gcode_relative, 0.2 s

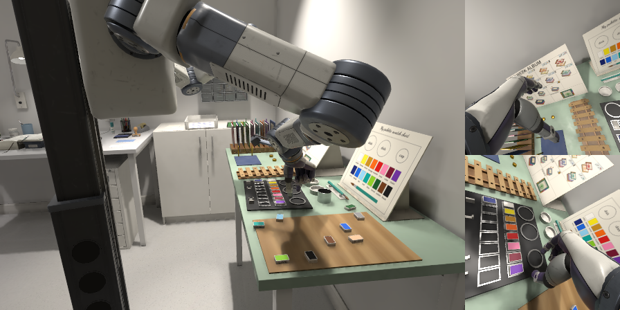R 472 -55 54, 0 0 -100, 85 53 0, 25, tips 15 19 124, 15 75 126, 6 44 74, -10 40 66, -21 39 60. L 569 258 349, 0 0 -100, -100 0 0, 96, tips 15 12 123, 21 -106 124, 4 -106 125, -13 -107 122, -28 -104 102. Base. Camera 36 -726 398, 32 91 -28, 94 -34 -3

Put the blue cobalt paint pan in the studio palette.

T1 G91 G1 X8.3 Y-34.0 Z-1.1 A0.2 B0.3 C8.3 S25.0
